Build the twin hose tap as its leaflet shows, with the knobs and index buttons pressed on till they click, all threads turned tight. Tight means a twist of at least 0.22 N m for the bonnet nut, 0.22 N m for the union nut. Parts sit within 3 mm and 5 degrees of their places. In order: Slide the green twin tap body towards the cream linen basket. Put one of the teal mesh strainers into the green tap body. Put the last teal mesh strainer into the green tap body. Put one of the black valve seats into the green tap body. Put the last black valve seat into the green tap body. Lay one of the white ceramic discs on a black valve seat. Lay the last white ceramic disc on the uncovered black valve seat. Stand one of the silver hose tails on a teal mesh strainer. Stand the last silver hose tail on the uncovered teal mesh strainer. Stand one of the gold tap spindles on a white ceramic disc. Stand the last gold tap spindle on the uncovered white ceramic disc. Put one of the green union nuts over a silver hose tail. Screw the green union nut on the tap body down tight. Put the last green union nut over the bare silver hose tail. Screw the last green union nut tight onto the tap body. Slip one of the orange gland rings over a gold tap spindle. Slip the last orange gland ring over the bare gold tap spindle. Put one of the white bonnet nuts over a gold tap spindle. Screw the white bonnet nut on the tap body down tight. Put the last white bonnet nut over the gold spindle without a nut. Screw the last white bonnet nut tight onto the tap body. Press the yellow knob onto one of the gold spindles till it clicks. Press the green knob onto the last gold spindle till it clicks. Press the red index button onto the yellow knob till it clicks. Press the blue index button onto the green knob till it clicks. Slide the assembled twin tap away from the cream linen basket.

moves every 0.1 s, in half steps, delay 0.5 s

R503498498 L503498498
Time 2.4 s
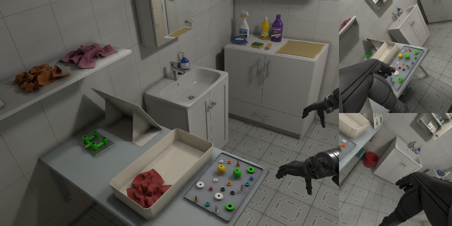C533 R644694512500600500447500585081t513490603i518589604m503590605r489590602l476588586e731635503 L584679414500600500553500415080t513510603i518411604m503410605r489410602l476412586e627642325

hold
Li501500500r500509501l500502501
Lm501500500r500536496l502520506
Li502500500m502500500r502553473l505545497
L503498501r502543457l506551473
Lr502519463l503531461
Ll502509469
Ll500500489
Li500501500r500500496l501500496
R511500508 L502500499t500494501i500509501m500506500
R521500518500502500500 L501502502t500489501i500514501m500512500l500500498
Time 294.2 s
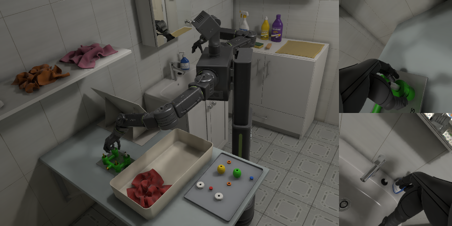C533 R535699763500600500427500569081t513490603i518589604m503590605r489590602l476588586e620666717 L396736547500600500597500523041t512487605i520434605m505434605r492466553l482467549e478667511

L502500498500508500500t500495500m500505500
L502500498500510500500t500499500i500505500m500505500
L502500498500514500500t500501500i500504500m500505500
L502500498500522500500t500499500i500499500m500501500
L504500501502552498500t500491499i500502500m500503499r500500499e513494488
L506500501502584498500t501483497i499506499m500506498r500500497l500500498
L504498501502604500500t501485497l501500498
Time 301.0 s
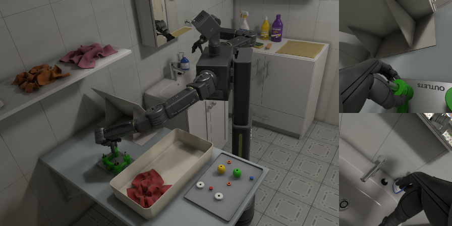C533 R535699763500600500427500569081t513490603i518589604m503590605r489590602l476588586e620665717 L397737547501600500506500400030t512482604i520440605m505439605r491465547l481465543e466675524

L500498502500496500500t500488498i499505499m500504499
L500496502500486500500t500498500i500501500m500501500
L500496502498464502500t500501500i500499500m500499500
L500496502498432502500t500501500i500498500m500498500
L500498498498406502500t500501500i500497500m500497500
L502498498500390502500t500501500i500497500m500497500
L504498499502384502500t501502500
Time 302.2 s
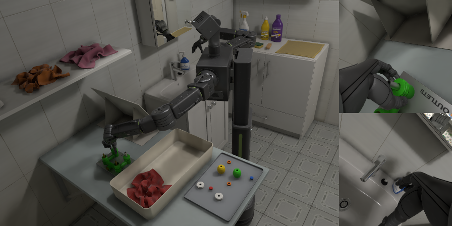C533 R535699763500600500427500569081t513490603i518589604m503590605r489590602l476588586e620666717 L396737547502600497559497420037t513486605i520437605m505436605r491464547l481465543e474670514

L496494499499386504500r500500502l500500503
L496494499499414504500
Lr500500502
Lr500500502l500500501
L503500496
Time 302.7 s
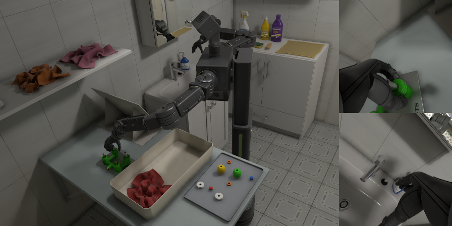C533 R535699763500600500427500569081t513490603i518589604m503590605r489590602l476588586e620666717 L397737547502600499599498486040t513488605i520434605m505434605r492466552l482467547e480666509

L503500496500498500500
hold
Lr500501500l501501500
L502500498t500495500i500505500m500504500
L503500496500504502500
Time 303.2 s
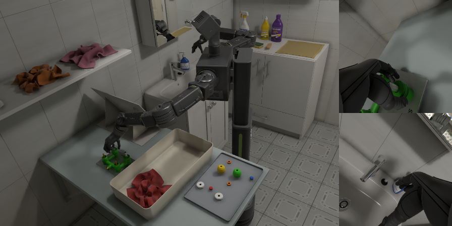C533 R535699764500600500427500569081t513490603i518589604m503590605r489590602l476588586e620666717 L396737547500600500595500531040t513488605i520434605m505434605r492466555l482466549e476666512

L503502495500508502500t500495500i500505500m500504500
L503502495500510500500t500501500i500505500m500504500
L503500496500512500500i500505500m500504500
L502500498500516500500t499497499i499501500m500501500
L502500498500534500500t500487498i499503499m500502499r500499499l500500499
L504500501500570498500t501480496i499507498m500505498r500500497l500500498
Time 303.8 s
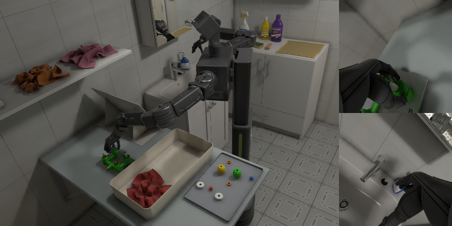C533 R535699764500600500427500569081t513490603i518589604m503590605r489590602l476588586e620666717 L396737547500600500595500531034t513485605i520439605m505438605r492467555l482467550e476666512

L504500499500600498500t501479495i499509498m500508498
L502500498502610500500i499511497m500509497r500500498l501500498
L500500498502608502500i499512497m500510497r500500498l501499498
L500498498502606502500m500511497r500500498
L500498498502610502500m500510497r500500498l500500498
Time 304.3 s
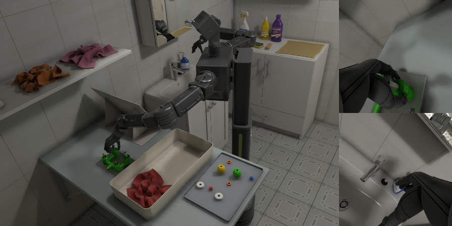C533 R535699763500600500427500569081t513490603i518589604m503590605r489590602l476588586e620666717 L396737547500600500599500516031t513484604i520440605m505440605r492466555l482467549e478666511

L500498498502618502500
L500498500504628501500r500500498l500500498
L502498500506630501500
L504498503506596501500
Lt499482495r500499499l500499499
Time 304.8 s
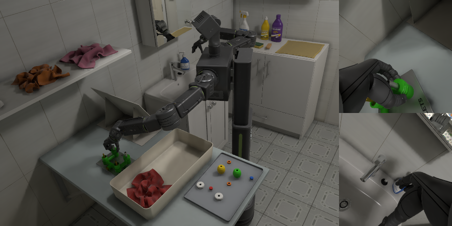C533 R535699764500600500427500569081t513490603i518589604m503590605r489590602l476588586e620666717 L396737547502600498582498443030t514482604i521440605m505439605r492466551l483467546e480667509

L504498501502520500500
hold
hold
Lr500499499l500499499
L502496500498494500500t500490498i499506499m500505499
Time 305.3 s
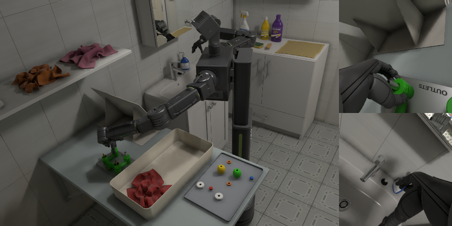C533 R535699764500600500427500569081t513490603i518589604m503590605r489590602l476588586e620666717 L396737547500600500515500401030t514482604i521440605m505439605r492466549l482467544e469674520

L502496500498484500500t500499500i500499500m500500501r500501500l500501500
L500496500498456500500t500501500m500499500r500501501l500501501
L500496500498416500500t500501500i500498500m500498500
L500498498500388500500t501501500i500498500m500498499
L502498498502380502500t501502500i500498500m500497500e561466439
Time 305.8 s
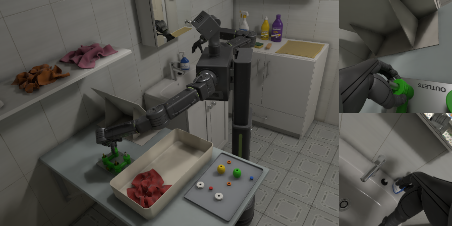C533 R535699763500600500427500569081t513490603i518589604m503590605r489590602l476588586e620666717 L396737547500600500510500401030t513482604i521440605m505439605r492465548l482465543e467675522

L504496501504384503500t500503500i500497500
L504496503503388505500i500497500
L503498505504392503500t500502500
L501498504502388502500i499499500m500499500r500500503l501501502
L500496502499378504500i499500500l501501504
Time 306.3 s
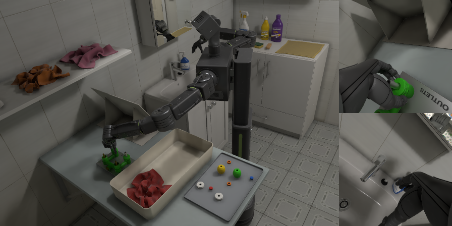C533 R535699763500600500427500569081t513490603i518589604m503590605r489590602l476588586e620666717 L396737546502600497556497417035t513485604i521437605m506437605r492466548l482466543e474672514

L496494499499386506500r500501503
L496494499498422508500r500501503
L498496500l500500501
Ll500500501
Lr500500501l500500501
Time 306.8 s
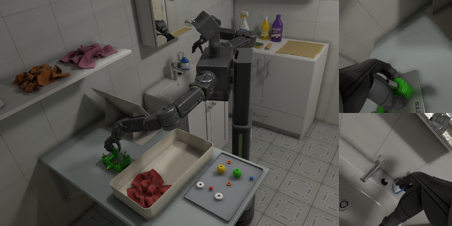C533 R535699763500600500427500569081t513490603i518589604m503590605r489590602l476588586e620666717 L397738547503600500599497484041t513488604i521434605m506435605r492466550l482467545e480667509

Lr500500501l500500502
hold
Lr500499501
L502500498500502498500t499495500i500505500m500505500
L502500498500504498500
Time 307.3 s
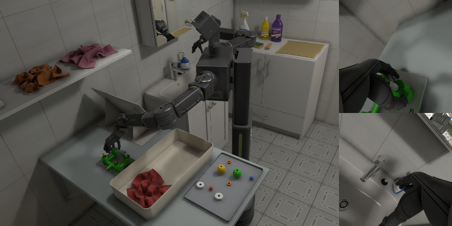C533 R535699763500600500427500569081t513490603i518589604m503590605r489590602l476588586e620666717 L396737547500600500596500527041t513488604i520434605m506434605r492467553l482467548e477667511

L502500498502508498500t500495500i500505500m500505500
L502500498502510500500t500501500i500505500m500505500
L502500498500512500500i500505500m500501500
L502500498500514500500t500495499i500501499m500502499
L502500498500532500500t501487498i499505499m500505498r499500499l500500499
L504500501500566498500t501480496i499508498m499508497r499500497l500500498
L504500501500598498500t501480495i499510498m499509497l501500498
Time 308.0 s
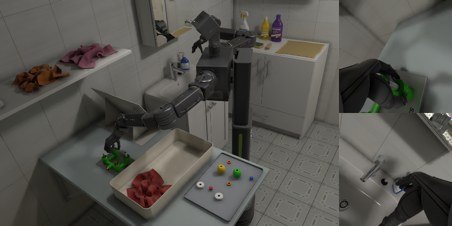C533 R535699763500600500427500569081t513490603i518589604m503590605r489590602l476588586e620666717 L396737547501600500597499525034t513485605i520438605m506438605r492466555l482467550e477667511

L502498498502610500500i499511497m500510497l501500498
L500498498504610503500r500500498l501500498
L500498498504610503500i498512497r500500498
L500498498502618502500t500483496m500511497r500500498l500500498
L502498500504626501500
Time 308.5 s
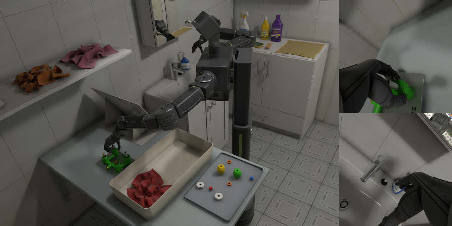C533 R535699763500600500427500569081t513490603i518589604m503590605r489590602l476588586e620666717 L396737547501600500600499505030t513483604i520440605m505440605r492466554l482467549e479668510

L502498500506636501500r500499498l500500498
L502498500506628501500
L504498501506588501500
L504498501504546501500t498482495m500510497r500499498l500499499
hold
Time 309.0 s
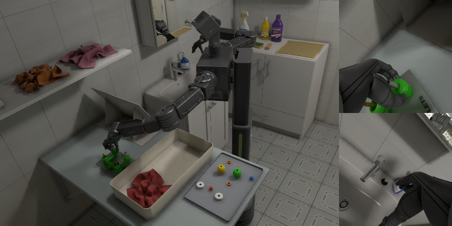C533 R535699764500600500427500569081t513490603i518589604m503590605r489590602l476588586e620666717 L396737547502600498573497432029t514482604i520440605m505440605r492466551l482467546e478670511

hold
hold
L502496500498488500500t499484496i499510498m500509497r500499500l500499500
L502496500498474500500t499493499i499504499m500504499e520484473
L502496500500442500500t501500500i500499500m500499500r500501500l500501500
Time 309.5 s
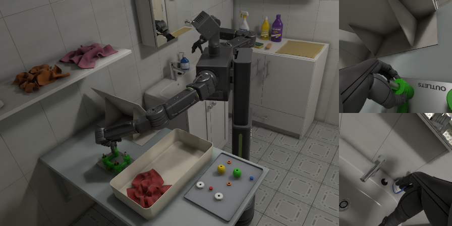C533 R535699764500600500427500569081t513490603i518589604m503590605r489590602l476588586e620666717 L396737547500600500507500400029t514482604i520440605m505440605r492465548l482467544e466676524

L502496500500412500500t501500500r500501500l500501500
L502496498500392500500t501501500i500498500m500498500
L502498498500384502500t501501500i500498500m500498500
L502498500502384502500t500503500i500496500m500497500
L502496502501388504500t500503500i499497500m500497500e530472471
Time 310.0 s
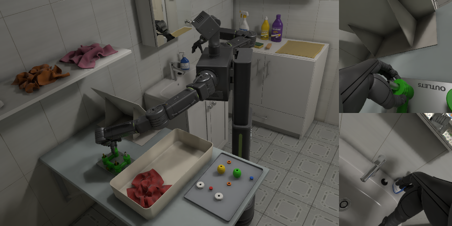C533 R535699763500600500427500569081t513490603i518589604m503590605r489590602l476588586e620666717 L396737547500600499510499401030t513483604i521440605m505440605r492464547l482465543e467675523

L503496505501390504500
L501496504501390504500r500500502l501500501
L500496502501386504500r500501505l501501504
L496496499499384506500t499500500
L496496499499408506500
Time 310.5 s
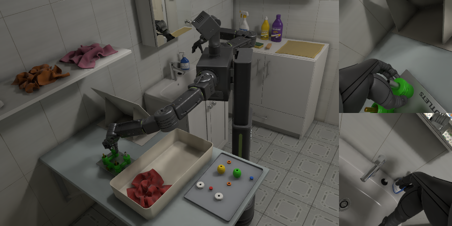C533 R535699763500600500427500569081t513490603i518589604m503590605r489590602l476588586e620666717 L396738546502600498574497433037t513485605i521436605m505436605r492465547l481466543e478670510

L498496500r500500502l500500501
L500496498500478502500l500500501
L502498498r500500502l500500501
Ll500500501
Lr500500502l500500501
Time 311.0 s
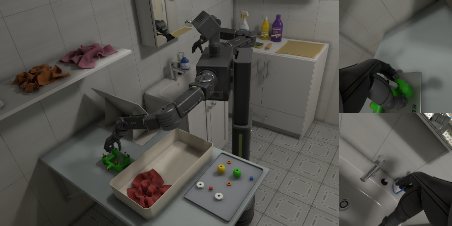C533 R535699763500600500427500569081t513490603i518589604m503590605r489590602l476588586e620666717 L397737547502600500600498507041t513487604i520434605m505434605r492466552l482467546e479667510

Lt500496500i500504500m501504500l500500502
L502500498498504500500t500495500i500505500m501505500
L502502498498506500500t500495500i500505500m500505500
L502502498500508500500t500501500i500505500m500505500
L502502498500510500500t500501500i500505500m500501500
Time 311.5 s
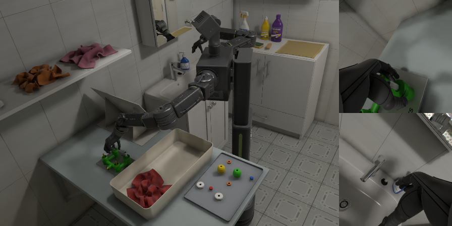C533 R535699763500600500427500569081t513490603i518589604m503590605r489590602l476588586e620666717 L396737547500600500595500530041t512487604i520434605m505434605r492466554l482467548e477668512

L502500498500514500500t500497500i500501500m500502500
L502500498500528500500t501489498i499504499m500505498r500500498l501500499
L504500501500562498500t501482496i499507498m500509497l501500498
L504500501500596498500t500486497i499507498m500507497r500500497e520492482
L504500499502612500500t500486497l501500498
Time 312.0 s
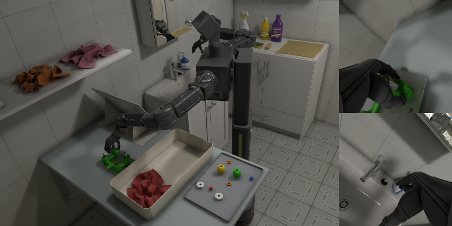C533 R535699763500600500427500569081t513490603i518589604m503590605r489590602l476588586e620666717 L396737547501600499596500527033t513485605i520439605m505439606r492466556l482467550e477668512

L502498498502612502500t500486497i499509498m499510497r500500498l501500498
L501498496502610502500t501483496i499511498m499511497r500500498
L500498498502612500500m500511497r500500498l500500498
L500498498504618501500r500500498l500500498
L502498500506626501500r500500498l500500498
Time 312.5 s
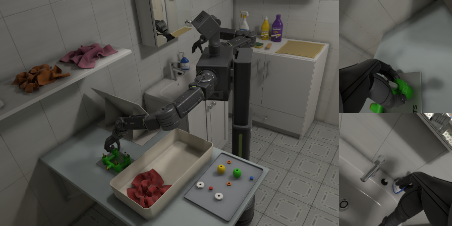C533 R535699763500600500427500569081t513490603i518589604m503590605r489590602l476588586e620666717 L396738547502600499599497488030t513482604i520440605m505439605r492466553l483467548e479668509

L502498500506630501500
L504498503506600501500t499483496r500499498l500499499
hold
hold
Lt498485496i499508498m500508498r499499499l500499499
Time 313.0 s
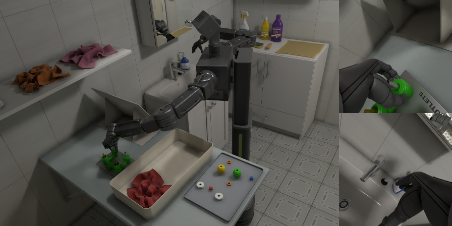C533 R535699764500600500427500569081t513490603i518589604m503590605r489590602l476588586e620666717 L396738547501600497558497419030t514482604i520439605m505439605r492467550l483467545e477670512

Lt498488497i500506498m500506498
L502498500500502500500m500507498
Lr500499499
Li499506499
hold
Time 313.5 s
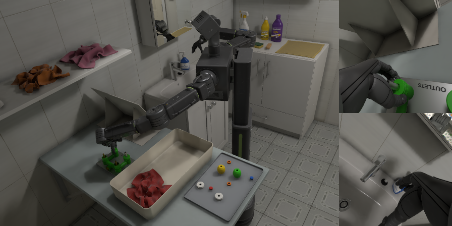C533 R535699763500600500427500569081t513490603i518589604m503590605r489590602l476588586e620666717 L396738547500600500510500400030t513483604i520440605m505440605r492466548l482466544e467675523

L502496498500494500500t500493499i499503500m500504499e499490496
L502496498500484500500t500499500i500501500m500501500
L500494498500460500500t500501500i500499500m500499500
L500496498498420500500t500501500i500499500m500498500
L501496496498392500500t500502500i500498500m500498500
L502498498500380502500t500503500i500498500m500497500
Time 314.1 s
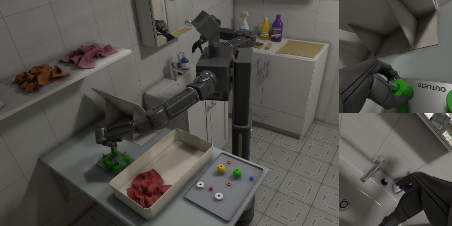C533 R535699763500600500427500569081t513490603i518589604m503590605r489590602l476588586e620666717 L396738547500600500509500400030t512483604i520441605m505440605r492464547l482465543e467675523

L504496501501382504500i500497500m500497500
L504496503503388505500i500499499e533474470
L501496504503394505500i500499499m500499500
L501496504504394503500i500500499
L500498502501382504500
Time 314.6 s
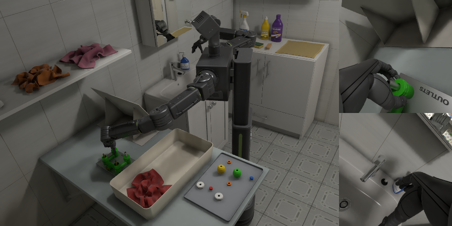C533 R535699763500600500427500569081t513490603i518589604m503590605r489590602l476588586e620666717 L396738546501600498545497411035t512485604i520438605m506437605r492464547l482465543e473671515

L498496500499384506500t501500500i500500501r500501501l500500502
L496494499499416506500r500502505l500501503
Li499499501
L500498498500484502500l500501504
Lr500500502
